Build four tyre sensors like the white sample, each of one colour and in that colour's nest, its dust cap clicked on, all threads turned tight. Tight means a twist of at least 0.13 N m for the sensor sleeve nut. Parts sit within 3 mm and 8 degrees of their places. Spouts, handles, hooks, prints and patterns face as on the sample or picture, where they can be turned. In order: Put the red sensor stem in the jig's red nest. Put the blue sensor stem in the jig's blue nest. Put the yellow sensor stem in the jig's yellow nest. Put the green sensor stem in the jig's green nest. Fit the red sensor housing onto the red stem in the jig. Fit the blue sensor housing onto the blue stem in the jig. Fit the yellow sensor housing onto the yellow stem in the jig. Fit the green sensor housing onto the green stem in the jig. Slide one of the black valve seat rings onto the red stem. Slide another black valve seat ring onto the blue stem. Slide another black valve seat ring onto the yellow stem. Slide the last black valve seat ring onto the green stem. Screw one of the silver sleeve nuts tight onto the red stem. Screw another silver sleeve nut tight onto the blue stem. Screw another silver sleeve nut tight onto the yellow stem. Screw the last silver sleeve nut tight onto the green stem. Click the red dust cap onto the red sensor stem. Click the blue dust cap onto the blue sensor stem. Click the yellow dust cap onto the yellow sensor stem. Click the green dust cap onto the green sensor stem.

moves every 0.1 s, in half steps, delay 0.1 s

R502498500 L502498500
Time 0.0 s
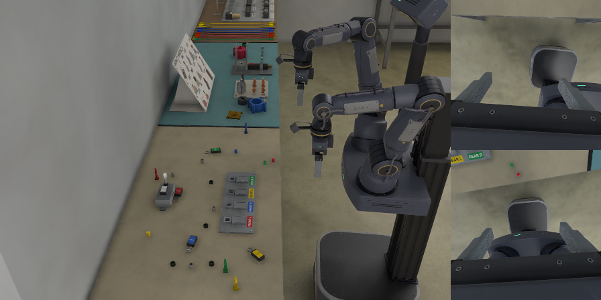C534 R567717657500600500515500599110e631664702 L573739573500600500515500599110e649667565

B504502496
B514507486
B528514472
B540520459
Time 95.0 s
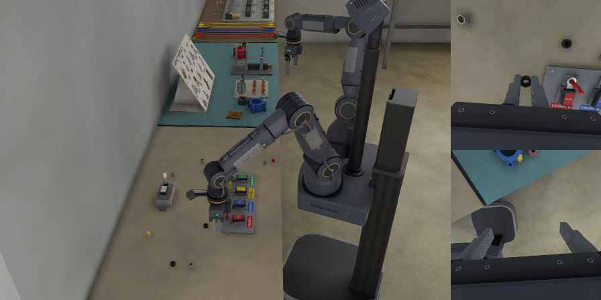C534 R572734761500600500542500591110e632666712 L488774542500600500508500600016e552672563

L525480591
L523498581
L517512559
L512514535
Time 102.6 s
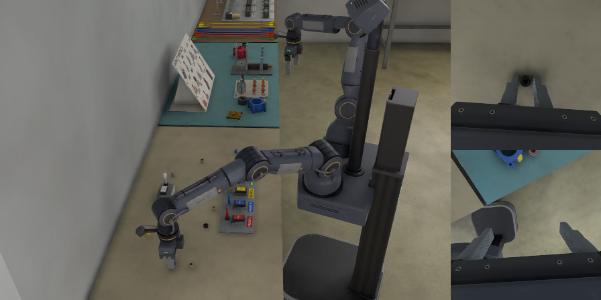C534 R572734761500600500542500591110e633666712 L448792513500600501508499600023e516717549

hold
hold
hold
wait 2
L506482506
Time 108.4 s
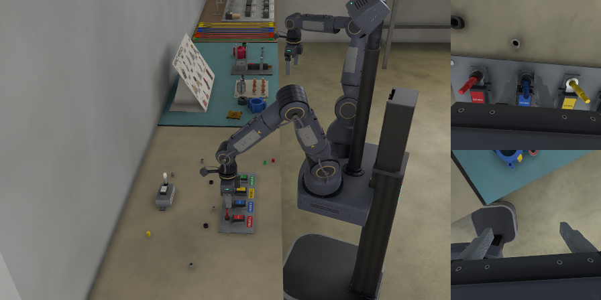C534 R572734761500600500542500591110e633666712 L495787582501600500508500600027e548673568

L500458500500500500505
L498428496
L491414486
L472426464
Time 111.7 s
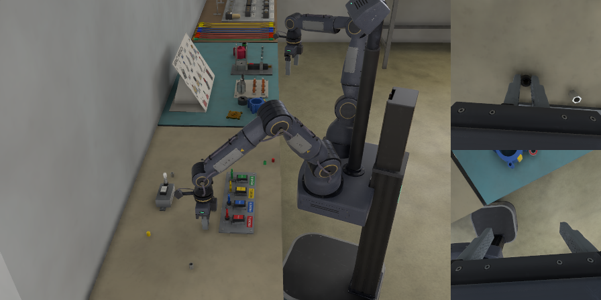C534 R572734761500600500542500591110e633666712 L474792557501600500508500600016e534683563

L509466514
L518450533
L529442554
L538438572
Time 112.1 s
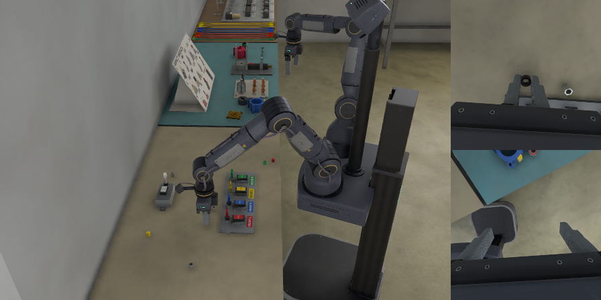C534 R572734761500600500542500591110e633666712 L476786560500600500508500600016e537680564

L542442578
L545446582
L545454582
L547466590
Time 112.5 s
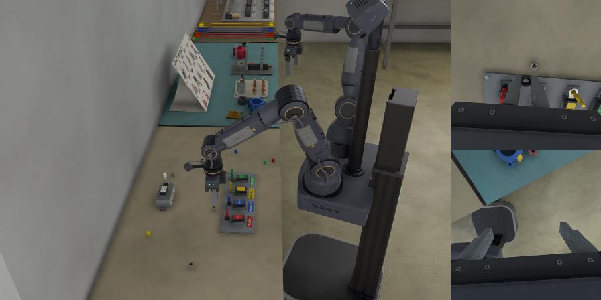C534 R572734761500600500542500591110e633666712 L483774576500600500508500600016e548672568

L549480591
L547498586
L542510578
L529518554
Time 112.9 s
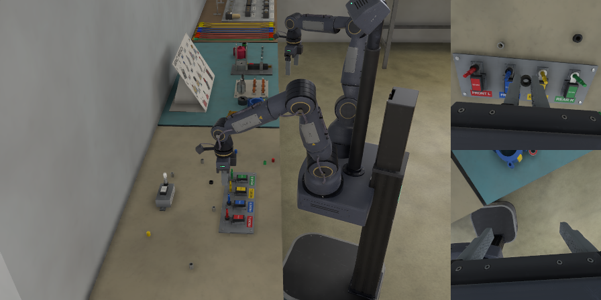C534 R572734761500600500542500591110e633666712 L493770594500600499508501600016e554669570

L518516533
L509510514
hold
hold
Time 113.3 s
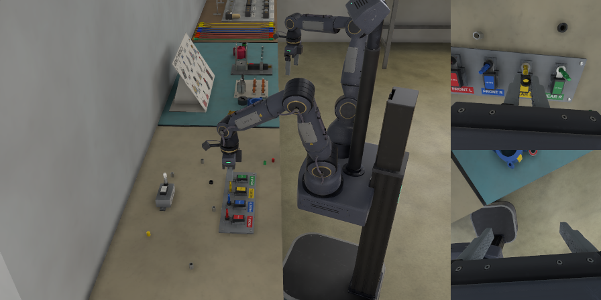C534 R572734761500600500542500591110e633666712 L497773602501600500508500600016e553669571

hold
hold
hold
L502500498
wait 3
L500506498
L498512498
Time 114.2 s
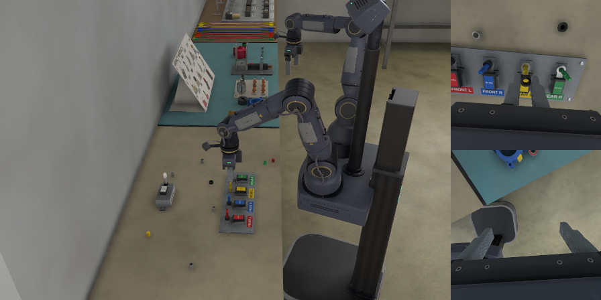C534 R572734761500600500542500591110e633666712 L497773602501600500508500600016e553669571

L500516498
L502518498
L502520498
L502526500
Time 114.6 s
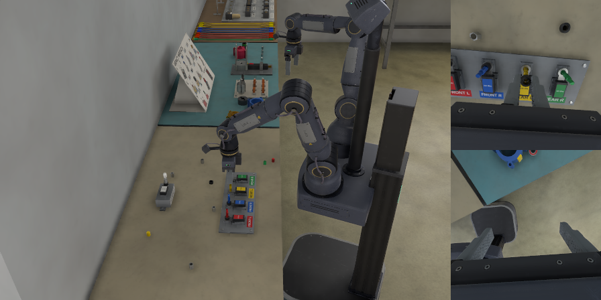C534 R572734761500600500542500591110e633666712 L497777602501600500508500600016e550670572

L502532500
L502538500
L502530500
L500522498
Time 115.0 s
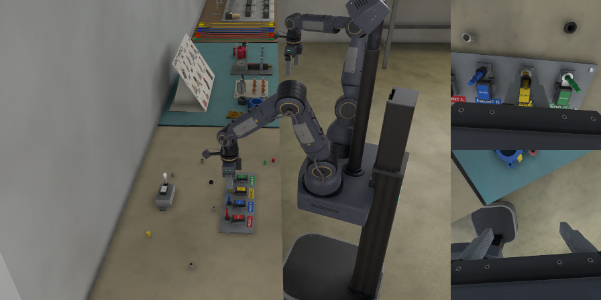C534 R572734761500600500542500591110e633666712 L497783602501600500508500600016e546671573

L502514498
L502512500
hold
hold
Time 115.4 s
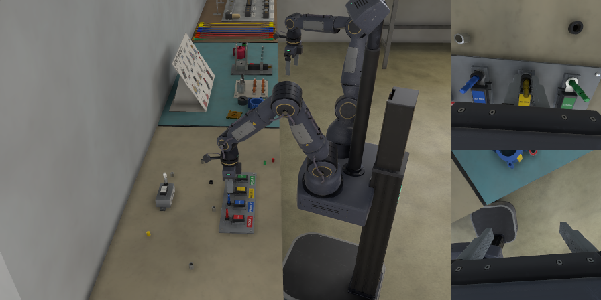C534 R572734761500600500542500591110e633666712 L497787602501600500508500600016e543673574

hold
L502500498500500500510
hold
hold
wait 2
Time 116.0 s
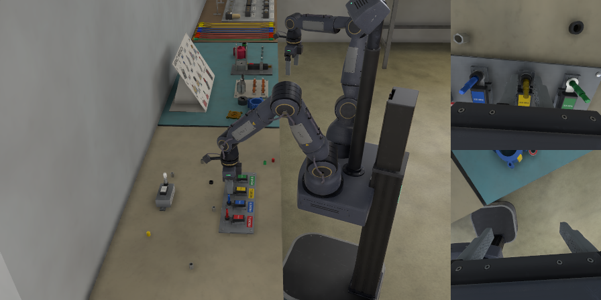C534 R572734761500600500542500591110e633666712 L497788602501600500508500600026e543673574

hold
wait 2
L502482500
L500462500
L498432502
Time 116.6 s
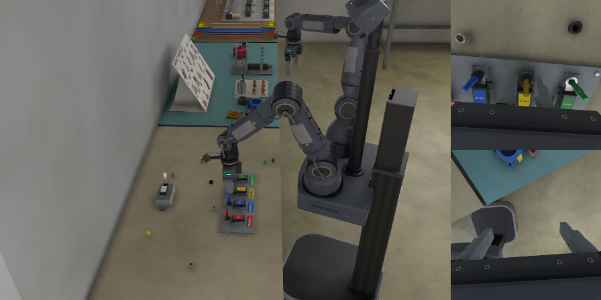C534 R572734761500600500542500591110e633666712 L497785602501600500508500600026e544672574

L492416506500500500505
L477426523
L460454538
L443494553e441520519
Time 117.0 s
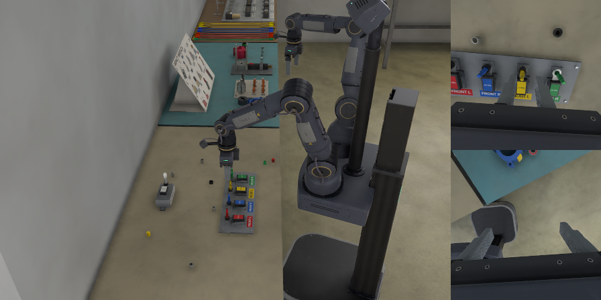C534 R572734761500600500542500591110e632666712 L492770607500600500508500600031e549670573

L439532556
L441554553
L449556549
L464548536
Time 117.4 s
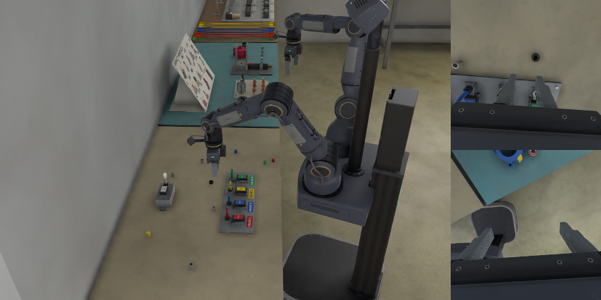C534 R572734761500600500542500591110e632666712 L481777616501600499508500600031e537675578

L479532519
L492516506
hold
hold
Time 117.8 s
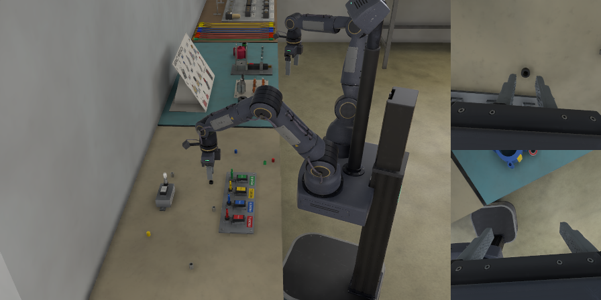C534 R572734761500600500542500591110e633666712 L477784620501600500508500600031e529680583

hold
L502508498
L502520498
L502532498
L502534498502500500492
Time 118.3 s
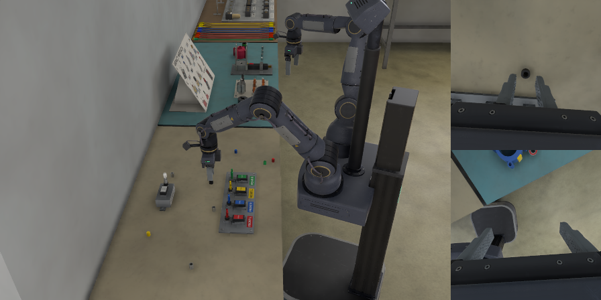C534 R572734761500600500542500591110e633666712 L477785620501600500508500600031e528681583

L502528498
L502518498500500502500
L502508500
L502502500
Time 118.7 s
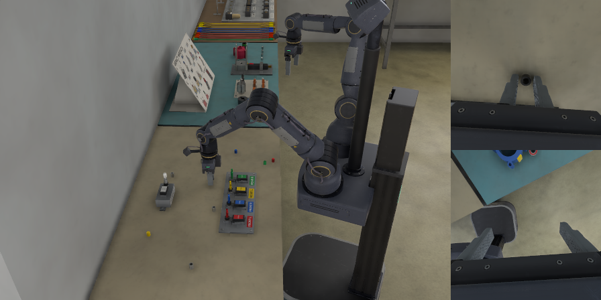C534 R572734761500600500542500591110e633666712 L477792620500600500508500600023e525683584

hold
L500498498500500500490
hold
L502498500
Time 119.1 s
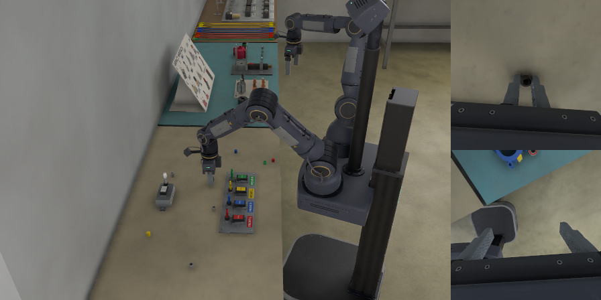C534 R572734761500600500542500591110e633666712 L477792620500600500508500600017e525683584

hold
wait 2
L504484500
L510466499
L526444501
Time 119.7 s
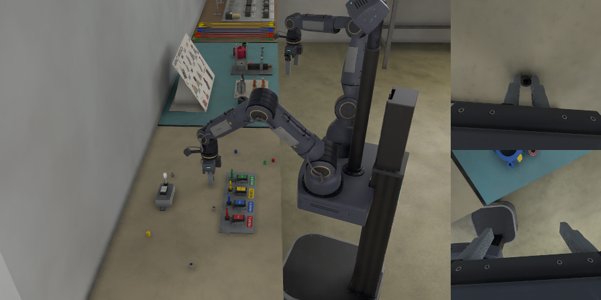C534 R572734761500600500542500591110e633666712 L477791620500600500508500600017e526683584

L542428502
L556422503
L564428504
L566452504
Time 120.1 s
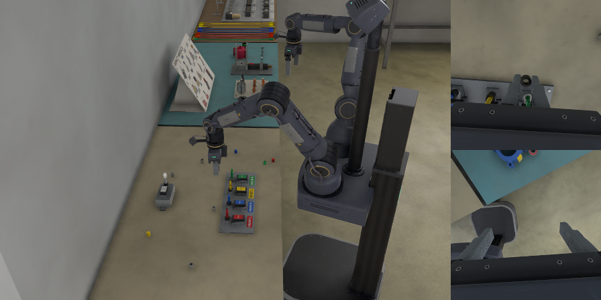C534 R572734761500600500542500591110e633666712 L485778621500600500508500600017e536675581

L564480504
L548504503500500498500
L530512502
L516510501
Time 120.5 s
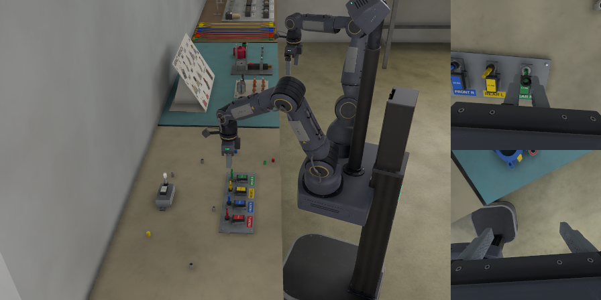C534 R572734761500600500542500591110e633666712 L497772622500600500508500600017e545671578

hold
hold
hold
L500506498
L500512498
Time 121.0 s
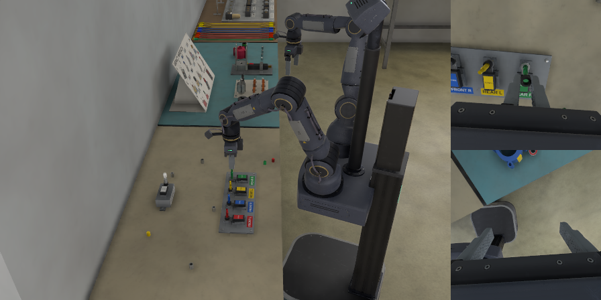C534 R572734761500600500542500591110e633666712 L499773622500600500508500600017e545671578

L500516498
L500516498
L502522498
L502526498
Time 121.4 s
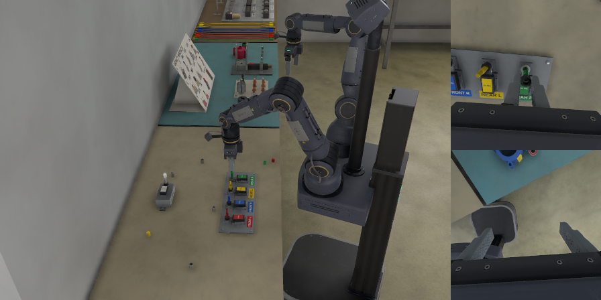C534 R572734761500600500542500591110e633666712 L498776622500600500508500600017e544671578

L502534500
L502536500
L502532498
L500522498
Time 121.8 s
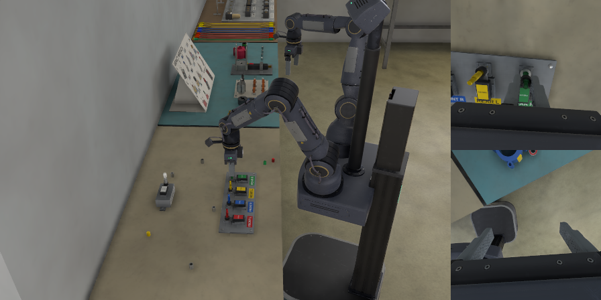C534 R572734761500600500542500591110e633666712 L498784622501600500508500600017e539673581

L502514500
L502510500
hold
hold
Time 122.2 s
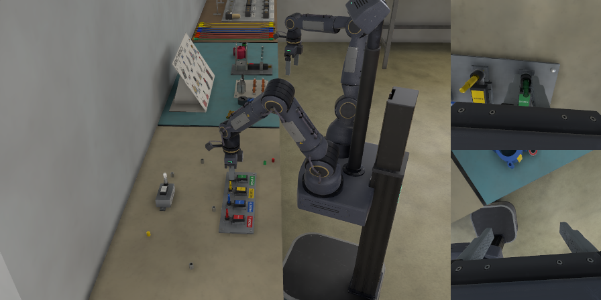C534 R572734761500600500542500591110e633666712 L498787622500600500508500600017e538674581

hold
L502498500500500500510
hold
hold
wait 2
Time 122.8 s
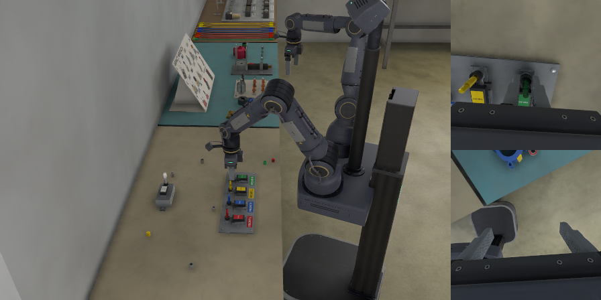C534 R572734761500600500542500591110e633666712 L498787622501600500508500600025e537674582

hold
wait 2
L502482498
L500462498500498500503
L500432494500490500500
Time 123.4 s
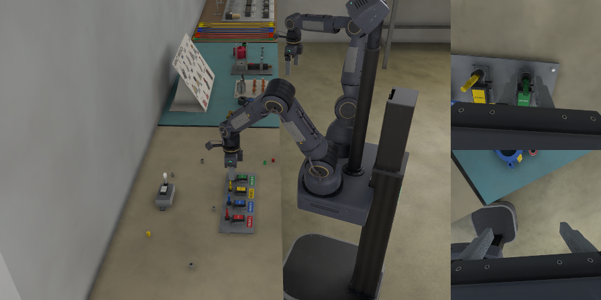C534 R572734761500600500542500591110e633666712 L498784622501600500507500600027e540673581

L497416486500480500500
L490422459500464500500
L480446427500454500500
L470476398500450500500
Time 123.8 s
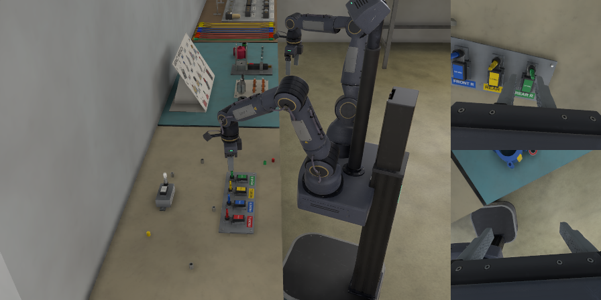C534 R572734761500600500542500591110e633666712 L497770616500600500489500599030e548670577

L463494382500448500500
L461506372500448500500
L463510374500448500500
L465512376500450500500
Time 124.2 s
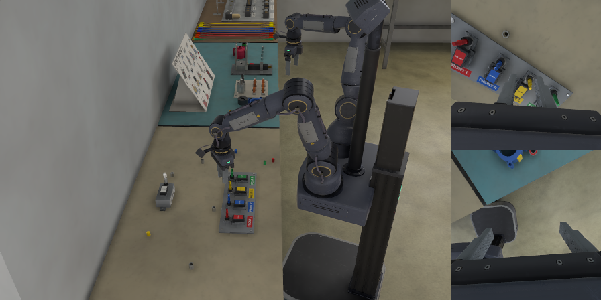C534 R572734761500600500542500591110e632666712 L488769589501600501450500587030e552669571

L463512374498448500500
L463512376498448500500e473518481
L463512376498448502500
L463512374500450502500
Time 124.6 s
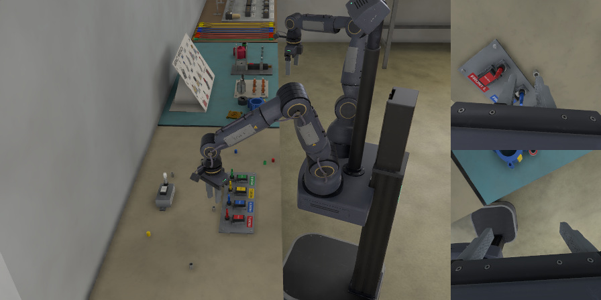C534 R572734761500600500542500591110e633666712 L481772567501600500425500566030e548671569

L463512376500450500500
L463512376500450500500
L463512376498448500500
L465512378498450502500
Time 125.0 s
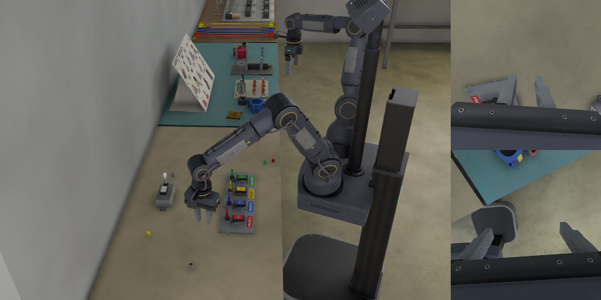C534 R572734761500600500542500591110e633666712 L472775538501600501405500530030e537680563

L465512378498448502500
L468516386500448502500
L471522405500452500500
L480524431500460500500
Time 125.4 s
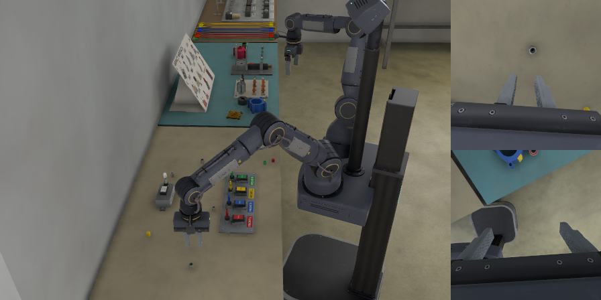C534 R572734761500600500542500591110e633666712 L466778516500600501400500498030e528690558

L490518463498470502500
L497508482498482502500
hold
hold
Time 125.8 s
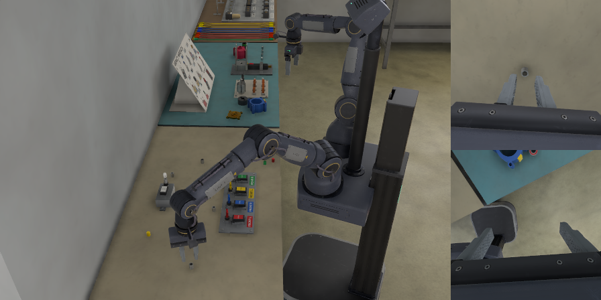C534 R572734761500600500542500591110e633666712 L464782509500600500402500479030e523699554

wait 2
L502498502
L502498504
L502496504
hold
